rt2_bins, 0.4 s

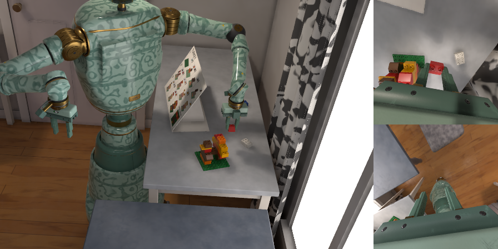R 303 -399 310, 0 0 -100, -81 -59 0, 45. L 441 346 125, -1 0 -100, 49 87 0, 30. Base. Camera 1481 -813 1265, -61 52 -60, 60 79 7

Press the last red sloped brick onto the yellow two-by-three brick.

0 128 128 128 128 128 128 150 173 79 154 129 127 147 255 128 128 128
